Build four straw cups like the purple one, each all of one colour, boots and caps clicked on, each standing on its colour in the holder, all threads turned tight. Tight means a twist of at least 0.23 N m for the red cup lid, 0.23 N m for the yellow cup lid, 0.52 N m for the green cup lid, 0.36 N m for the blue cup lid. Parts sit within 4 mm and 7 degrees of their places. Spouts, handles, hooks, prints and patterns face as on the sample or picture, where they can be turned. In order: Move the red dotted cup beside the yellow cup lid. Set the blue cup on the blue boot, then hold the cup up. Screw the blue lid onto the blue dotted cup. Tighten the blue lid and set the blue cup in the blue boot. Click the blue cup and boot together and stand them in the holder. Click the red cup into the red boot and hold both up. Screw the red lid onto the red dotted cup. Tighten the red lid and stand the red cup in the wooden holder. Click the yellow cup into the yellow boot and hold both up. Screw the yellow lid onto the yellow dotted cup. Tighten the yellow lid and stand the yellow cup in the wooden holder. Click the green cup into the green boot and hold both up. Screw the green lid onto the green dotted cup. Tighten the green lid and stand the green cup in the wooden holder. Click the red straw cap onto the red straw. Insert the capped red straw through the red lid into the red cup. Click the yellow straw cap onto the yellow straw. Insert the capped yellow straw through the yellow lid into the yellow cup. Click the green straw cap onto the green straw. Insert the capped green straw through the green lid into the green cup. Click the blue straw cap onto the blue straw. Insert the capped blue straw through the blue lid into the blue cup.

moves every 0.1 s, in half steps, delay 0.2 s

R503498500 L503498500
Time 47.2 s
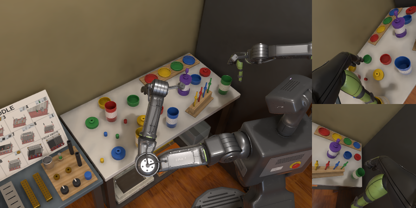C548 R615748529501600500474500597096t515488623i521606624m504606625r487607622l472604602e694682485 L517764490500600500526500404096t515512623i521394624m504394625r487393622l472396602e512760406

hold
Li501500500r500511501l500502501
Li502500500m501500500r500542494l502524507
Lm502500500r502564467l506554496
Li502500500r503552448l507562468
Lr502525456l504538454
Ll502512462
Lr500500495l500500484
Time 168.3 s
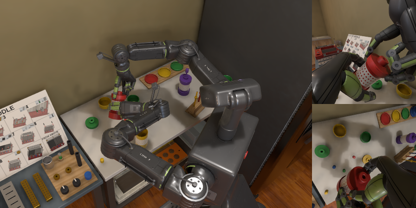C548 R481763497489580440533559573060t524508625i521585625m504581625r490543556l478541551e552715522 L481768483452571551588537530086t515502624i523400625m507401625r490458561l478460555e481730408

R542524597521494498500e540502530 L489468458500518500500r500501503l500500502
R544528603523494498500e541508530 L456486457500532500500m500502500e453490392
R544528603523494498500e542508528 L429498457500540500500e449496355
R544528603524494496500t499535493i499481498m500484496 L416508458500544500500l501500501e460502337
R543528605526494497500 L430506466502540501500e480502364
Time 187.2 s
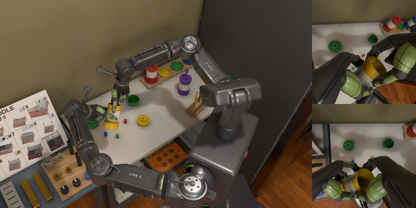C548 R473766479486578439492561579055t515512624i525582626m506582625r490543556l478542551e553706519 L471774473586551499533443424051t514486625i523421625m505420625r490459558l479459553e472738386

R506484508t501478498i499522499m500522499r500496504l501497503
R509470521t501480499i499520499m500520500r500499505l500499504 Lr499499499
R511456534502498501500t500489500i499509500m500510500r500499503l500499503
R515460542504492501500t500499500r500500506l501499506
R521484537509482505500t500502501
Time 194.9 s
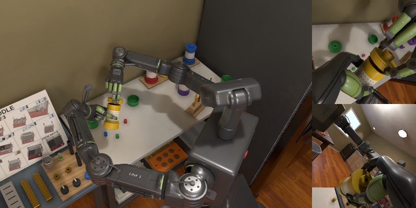C548 R474758486487576437508437423061t515507625i524583625m506584625r490543556l478541551e547746519 L471774473586551499533443424051t516486625i523420625m506419625r490457556l478459551e472738386

R499506489499498498500
R498510485499498498500
R498512485
R500510485
R501508488499502498500 L502498499499498502500t506441470
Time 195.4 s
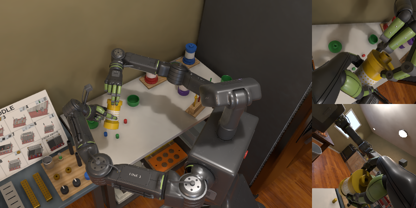C548 R473760484488576436508436423061t515507625i524583625m506584625r490543556l478541551e545747517 L471774473586551499533443424051t516486625i523420625m506419625r490457556l478459551e472738386

R502504492498516485500 L503496497502492507500
R502500494494536469500 L503494497503482513500
R503498497491560450500 L505492495504472524500
R502498499489578435500 L507492496506464531500
R502500499486582432500 L508492494507462533500
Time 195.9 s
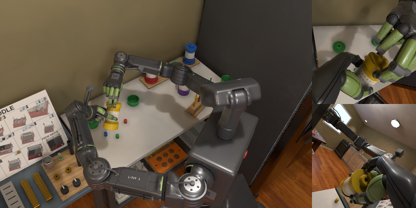C548 R473762482489576436474436428061t515507625i524583625m506583625r490543556l478541551e555751524 L471774473580559510547448429051t513486625i523420625m506419625r490457556l478459551e470736378

R503500497486582432500 L506494493505462533500
R501500498488574439500 L505496495505466528500
R501500498488566447500 L503496497506470524500
R501500498489562449500e524416517 L503498497504472522500e504464487
R501498496491558450500 L504496495504472522500
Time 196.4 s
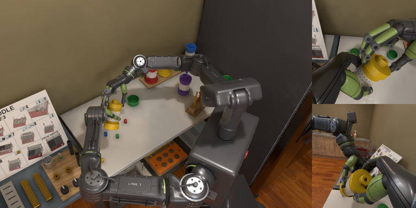C548 R473762482488575435406471483061t515507625i524583625m506584625r490543556l478541551e573743536 L471774473551577537581471448051t513486625i524420625m506419625r490457556l478459551e469727365

R501498496491556450500 L505496495504474522500
R501498496491558450500 L505496495504474524500
R501498496490564447500 L505498497503470526500
R501498498489568443500e468412466 L505498497505468526500t509441470i497534490m500531489
R501500498489572437500 L505498497505466528500
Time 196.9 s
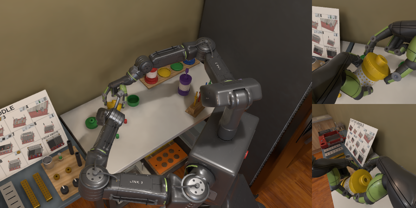C548 R473762482488575435406512532061t515507625i524583625m506584625r490543556l478541551e573718535 L472774473526583549594490467051t514486625i523420625m506419625r490457556l478459551e470721366

R501500496488578432500 L504498499506464531500
R502500494487584428500e431444435 L506500500505462533500e507500566
R502498494485586425500 L508500500505460535500
R504498493486578432500 L508500500505464533500
R504498493487564442500 L506500500505470526500
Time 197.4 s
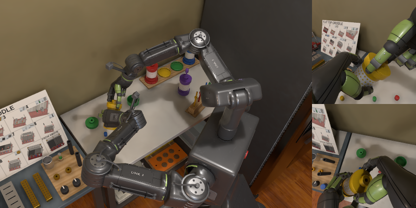C548 R473763483486576436481561577061t514507625i524583625m506584625r490543556l478541551e559701520 L471774473481581555598521504051t515486625i524420625m508419625r490457556l478459551e472721380

R503498490490544460500t504530496i498486499e454500458 L504500499503478518500
hold
R502496492497504495500
R502498492
Lt510441470
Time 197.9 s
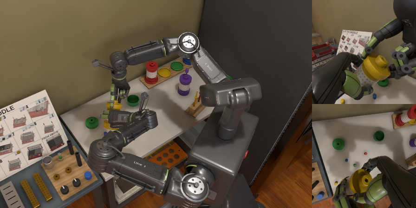C548 R473763483487576436516565574061t516507625i524583625m506584625r490543556l478541551e550699512 L471774474466577554594531516051t514486625i524420625m508419625r490457556l478459551e474723390

Rt502523498i499489499m500488498 L502500499
R501496496498498499500t500508500i500496500m500496500
R501494496499494502500t500499500i500501500m500501500 L502498499498502499500
R501494496502482515500t500497500i500503500m500503500 L501498498498508493500
R503496497504464532500t500495500i500505500m500504500 L498498499497516487500
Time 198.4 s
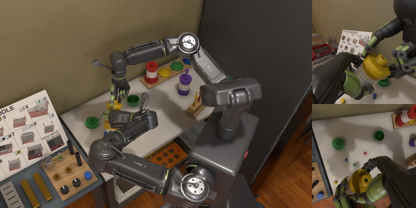C548 R473762483488576436515565575064t516506625i524585625m506585626r490543556l478541551e550700512 L471774473466577554594531515051t517486625i524420625m508419625r490457556l478459551e474722390

R503498497507442550500t499490500i500510500m500510500r500500503l500500503 L496498499496526476500e487490442
R501498498511426563500t499494500i500510500r500499504l500499503 L497496497494536469500
R501496498513418572500i500505500m500505500r500498507l501498506 L495494496495540467500
R502498499513416572500t500501500r500499504l500499504e564554561 L494496498495538467500
R502498501512420568500i500498500r500500504 L494496498494538469500
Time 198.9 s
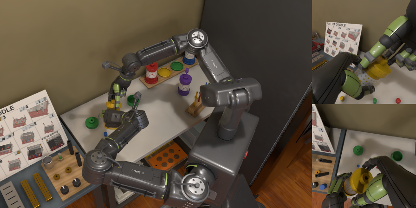C548 R473762482488575435437544564083t515498625i524596626m506595626r490541561l478540556e564704525 L471774473503584554599506486051t519486625i523420625m508420625r490457556l478459551e471721375

R500498500511424565500r500500502l500500502e543592547 L496496499496536470500e500494463
R500498500510430561500r500500502e531620540 L496496501495532472500
R502498501511434557500r500500502e518636526 L496496501495530474500t504440470
R504498501510438555500r500500502l501500501e506640508 L498498499496530476500
R502500499508438554500r500499501e491638489 L498498499496530476500
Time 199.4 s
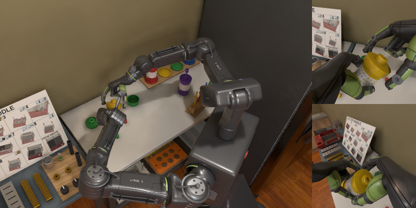C548 R473762482489576436401491507081t515498625i524594626m506595626r490541565l478540558e574730537 L471774474540581543588479458051t518486625i523420625m508420625r490457556l478459551e470720365

R502500499508436554500e473626472 L496498499496530476500
R503502497510432555500e453616454 L498500499497532474500
R503500497512426561500e433588442 L498498499495534472500
R503500497512420568500 L499498502494538469500
R503498497513416572500 L499498502496540468500
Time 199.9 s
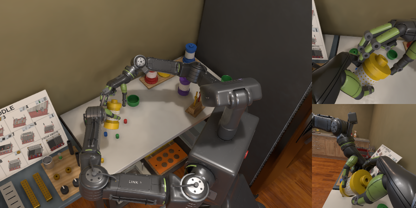C548 R473762483489576436426451454081t515498625i524594626m506595626r490540566l479540559e566761529 L471774473565571527568460439051t517486625i523420625m508420625r490457556l478459551e469728369

R503496497512420570500 L499500502496538470500
R504494495511430559500e414446445 L500500500497532474500
R504494495509448544500 L502498501497524481500
R504494495506472522500 L504496499499512489500
hold
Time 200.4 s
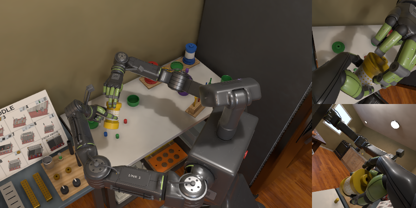C548 R473762483489575435503435424081t515498625i524594626m506595626r490540566l479540559e545755515 L471774473586552501534444425051t517486625i523420625m508420625r490457556l478459551e472737385

R505496497 L503498497
hold
Lt505441470i497533491
hold
R501498498 L501498498
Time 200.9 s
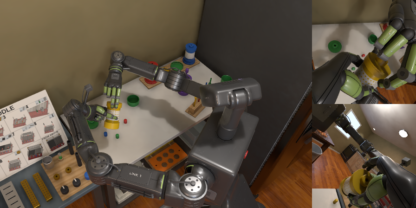C548 R473762482489576436508436423081t515498625i524594626m506595626r490540566l479540559e543753514 L471774473586550500533443424051t516486625i523420625m508420625r490457556l478459551e472737386

R501498498
hold
L502498499
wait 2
R501498496t500505500i500494500m500493500 Lt508443473i498531492m498529490
R500496494499498502500t500510500i500489500m500488500 Lt507448479i498527494m498526492r500499499
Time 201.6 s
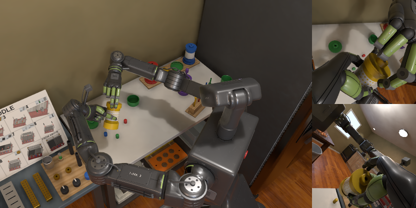C548 R473762482489576436508436423081t515498625i524594626m506595626r490540566l479540559e543753513 L471774473586550500533443424051t514486625i523421625m508419625r490457556l478459551e472737386

Rt500510500i500489500m500488500 Lt507452482i498524495m498523493
R501498496501504498500t499509500i500489500m500488500 L503496497501498502500t506455485i497523496m498522494
R503498497498520485500t500504500i500499500m500499499 L503496497502492509500t506458486i498522496m499521494
R505498497494538469500t501518499i499494499m500494498r500500498l500500498 L503496497502484515500t505459487i498521496m499520494
R504498499491560450500t503532496i498489499m500489497r500500497e572538553 L505494495502472523500t505461488
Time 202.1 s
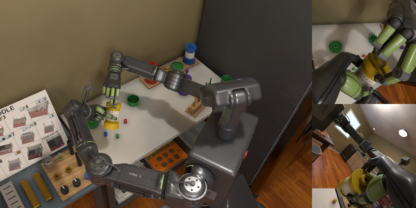C548 R472762482489576436501436423064t514504625i524584626m506583626r490540566l479540559e544754514 L471774473585553502536445425052t515486624i524420626m506419626r490457556l478459551e471737384

R502496499489576437500t504535495i498486499m500486497l500500497 L506494493504464530500t505462489m499519495
R505496497486582430500t505537493i498482498m500482496r500500497 L506494493505462533500i498520497e496454441
R503496497486582432500i499481498r500500497l501501498e582480556 L504496493506462531500
R501496498488576439500l501501498 L504498493505464528500t505463490i498519497m499518495
R501494498490568445500r500500497l500501498 L504498495503468526500
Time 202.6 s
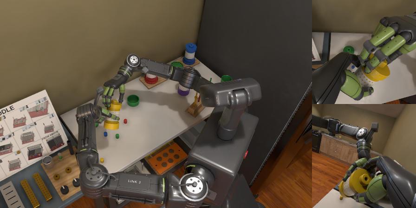C548 R472763482489576436425452455061t514508625i524584625m506584625r490540562l479540556e566759529 L471774473564571528569462439052t515487624i524421626m506419626r490457556l478459551e470727368

R501496498490562447500 L503500497502470523500
R501494498489562449500r500501497l500500498 L501498496504470524500
R501494498491562450500 L504498495504472522500
R503494497492564446500t506535493l500501498 L504498495504470524500
R501494498489568441500i497481497r499501499e469432493 L503500497503466526500
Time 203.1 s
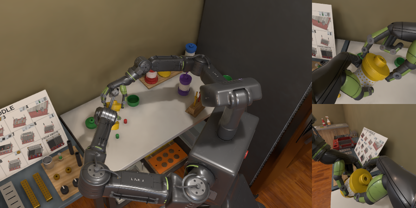C548 R472763482488575435402500518061t514508625i525584625m506584625r491541558l479541552e573743536 L471774473534582546591484461052t516487624i523421626m506420625r490457556l478459551e471716365

R501494498489574437500 L503500497505464528500
R501494498490578433500 L505500497506462531500
R501494496489584428500m500481496r500501499 L507500498505460533500
R501494496487586426500 L506502500505460535500t501463490i499518497m500516496
R501494496487582428500e423452439 L506502500505460533500
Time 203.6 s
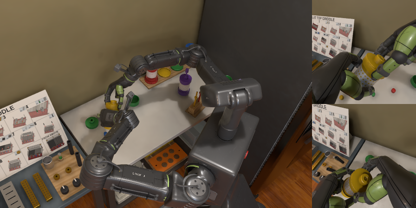C548 R472763482487575435444548567061t516508625i524585625m506584625r490542557l478542551e561727530 L471774473499583555599509489052t517487624i523420626m505420625r490457556l478459551e472715374

R501494496488570437500e436454441 L506502500505466528500
R503492497491556450500 L506500500502474521500e514518562
R504494499495532472500t509536494i497482498r500501499 L504498499503484513500t503466491m500518495
R504496499499512489500t512536494 L503500497500492506500
Rt515536494m498481496
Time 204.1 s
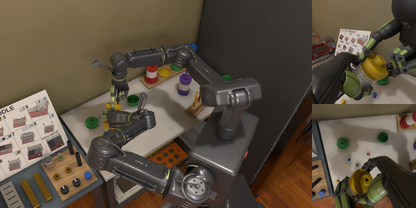C548 R472763481487576436514566574061t509507624i525583625m507584625r490542556l478542551e547719518 L471774473468578554595529514049t515485624i524422626m506420626r490456556l478459551e475717390

hold
R500496500
Rt515537493
R500496500498508493500
R502496501496518484500
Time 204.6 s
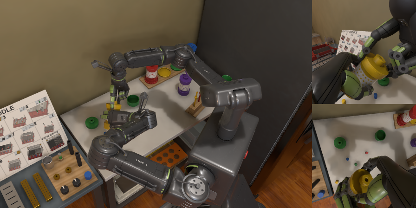C548 R472763481487576436515565574061t511507624i524583625m506583625r490543556l478542551e547719518 L471774473467578553594530515048t516485624i524422626m506421626r490456556l478459551e475717390

R502496501496520484500
R500496500496514491500t517537493
hold
L502496499
Rt519538493
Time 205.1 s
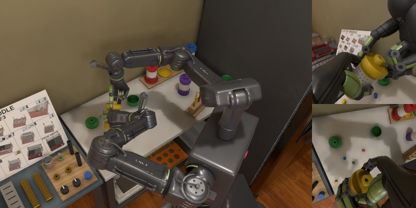C548 R472763481488576436526565572061t510507624i524583625m507583625r490543556l478542551e545719516 L471774473468578553595530514047t516485624i524423626m506422626r490456556l478459551e475717390

R501496502499504498500 Lt501482497i499508499m500508498r500501500
Rt520538492m498482496 L503496497503494503500t499500500i500499500m500500501r500500501
Lt500502500i500498500m500498500r500500499
Lt500503500i500496500m500496500r500500499
Rt502537493i498481498m500486498 L505496495501500502500t500509500i500492500m500490499r500501501l500501501
R501496498498502499500t496536494m501487498 L509488490t500517500i499484499m500482498r500504504l501503503
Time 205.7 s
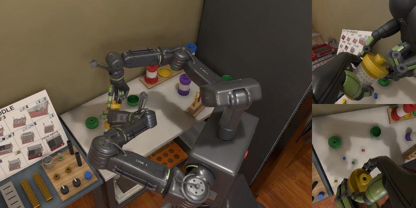C548 R473763481488576436527564572060t527507624i523584625m504580624r490543556l478542551e544719516 L470774473466578553594530516053t516488624i524419626m507420627r490455557l478459551e475717390

R505494505500500500500t493535494 L516474481t499512500i499484498m499482498r500503505l501502505
R514494518502502499500t492535494 L521458470t499506500i499488498m500491499r500502506
R526490542507502498500t492535494m502485497 L522452467502502501500t499500500i500499500m500502500r500501505
R539488569513502499500t493535493i500480497m502485496 L517450467502506501500t500499500i501504501r500501503l500499503
R550486589515500498500e549486539 L503464476500516500500r500500502
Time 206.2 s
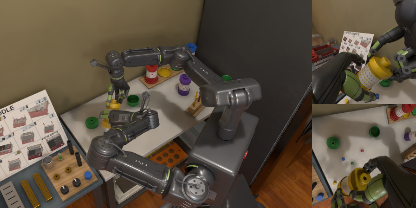C548 R475762486488578438529562573060t524508625i522585625m504582625r490543556l478542551e547718518 L474766468466577554594531515086t515502624i523400624m506401625r490459564l479461556e475713386

R556486598518500497500t495535493m501484496e552484537 L482482491499530502500r500500501l500500502
R557484603518500497500e552488535 L463500504500540500500i500501500r500500501l500500502
R557486603518500495500e554490531 L451512511500546500500
R557484603520500495500e556474524 L453514512500540500500
R557484601519500497500e554476521 L469510508500528500500
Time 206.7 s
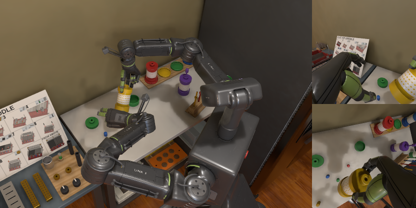C548 R488759511490586449530551580061t517507624i523584625m505582625r490543556l478542551e561715528 L470762466480577560595531493081t515501624i524405625m506405625r490460566l478461559e472713367

R559484603518500497500e552486521 L484504504502518501500
R559486603518500497500
R559486603519500497500t499536493i499482498 L500500500
R557484601520500495500
R557484601518500495500
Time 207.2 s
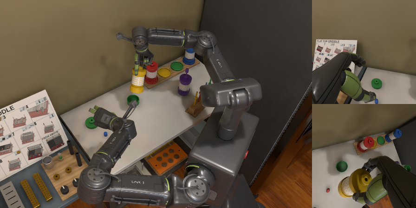C548 R504756542493594466532534588061t516507624i524584625m505583625r490543556l478542551e576711534 L464765468491577563592531475081t515501624i524405625m506405625r490460566l478460560e472715360

R555486600518500497500e539498509
R555486600519500497500e538494506
R557484601519500497500
R556490598519500497500
R556502597519500497500
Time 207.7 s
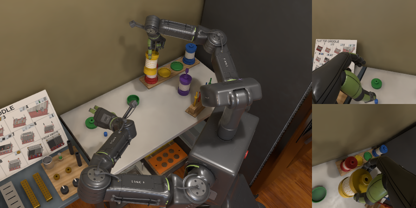C548 R518753568496598481532520593061t514507624i524583625m506583625r490543556l478542551e587711537 L464765468491577563592531475081t515501624i524405625m506405625r490460566l478460560e472715360

R550524589518500497500t503536494m500482496
R543548576516500496500
R533574559513502497500
R524596542509500498500
R515604527506500500500
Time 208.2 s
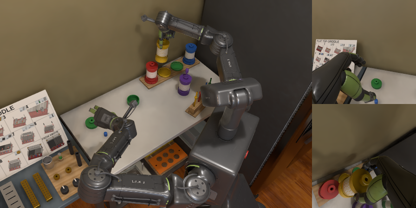C548 R532763595500600496533504594061t514507624i524583625m506583625r490543556l478542551e594718539 L464765468491577563592531475081t515501624i524405625m506405625r490460566l478460560e472715360

R512600518
R508580508504500501500e497526503
R506554502e493514502
R501526498t504537494
R501508496
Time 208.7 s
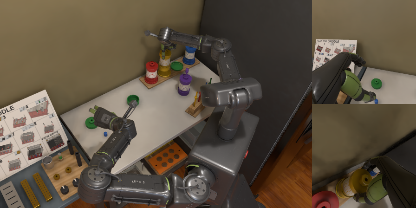C548 R535786600500600500533500595061t514507624i524583625m506583625r490543556l478542551e595727541 L464765468491577563592531475081t515501624i524405625m506405625r490460566l478460560e472715360

R501498496
hold
hold
hold
hold
R502494494
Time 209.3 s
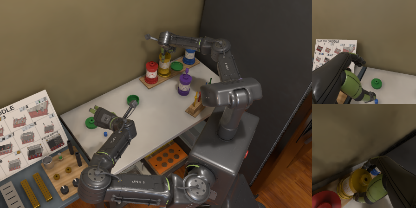C548 R535789600500600500533500595061t516507625i524583625m506583625r490543556l478542551e595727541 L464765468491577563592531475081t515501624i524405625m506405625r490460566l478460560e472715360

hold
R501494496
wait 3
R503500497502500499500
R503504497
R505508495505500497500
R505512495505500497500
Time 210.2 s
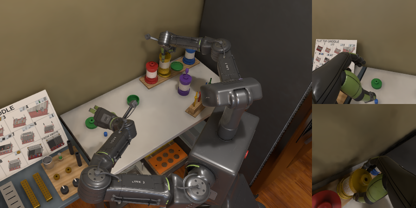C548 R535789600501600501533499595061t516507625i524583625m506583625r490543556l478542551e595728541 L464765468491577563592531475081t515501624i524405625m506405625r490460566l478460560e472715360

R503514497
R501514496
R501512496
R501506496
R502500499
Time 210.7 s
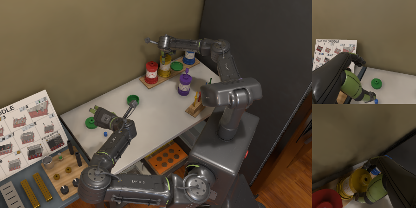C548 R536794600502600503533497595061t516507625i524583625m506583625r490543556l478542551e595729541 L464765468491577563592531475081t515501624i524405625m506405625r490460566l478460560e472715360

hold
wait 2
Rt501519498i498491499m500491498
R501498496502498499500t500501500i500500501m500499500
R501498496502500499500t500498500i500502500m500502500
R501496496500502500500t500496500i501504500m500504500
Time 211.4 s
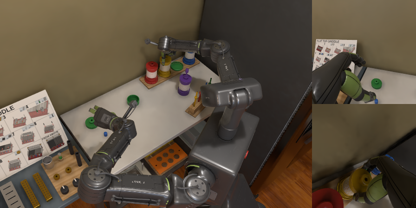C548 R536794600502600503532497595062t516506625i524584625m506583625r490543556l478542551e595729541 L464765468491577563592531475081t515501624i524405625m506405625r490460566l478460560e472715360

R503484497t500492500i500510500m500511500r500499502l500499501
R510468494t499489500i500513500m500514500r500496503l500500503
R530452488t499493500r500498506l500498505
R554446476500498500500t499498500i499504500m501505500r500499504l500499503
R586456466t500502500r500500503l501497504
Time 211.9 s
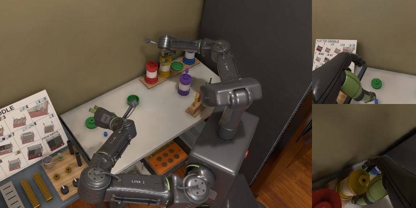C548 R539789599502600503533496594089t515494625i524598626m506597626r490540559l478541554e599728541 L464765468491577563592531475081t515501624i524405625m506405625r490460566l478460560e472715360

R609468460499498502500r500501504l501499503
R618478456498496501500l501499503
R619484454
R619494454498498499500r500500502l500500501
R619506454498498499500e608556441
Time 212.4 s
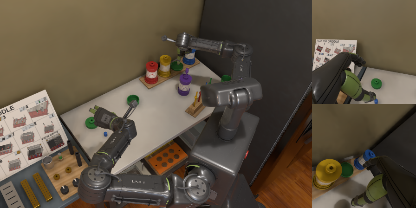C548 R563781590501600503531497595087t515496625i523598626m507598626r490541564l479539559e630733536 L465764468491577563592531475081t515501624i524405625m506405625r490460566l478460560e472715360

R620516456498496499500r500499501
R618524456
R619526454498498499500
R617528453498498501500e580546400
R614526457e571542393
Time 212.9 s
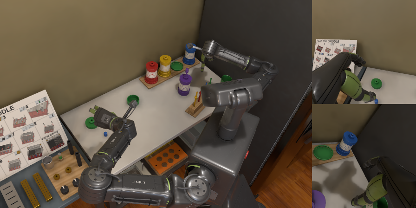C548 R595785578501600502528498596087t515496625i523598626m507598626r490540566l479539559e658747516 L464765468491577563592531475081t515501624i524405625m506405625r490460566l478460560e472715360

R602524460498498499500e554532401
R579516470498498499500
R551510481
R524504490
hold
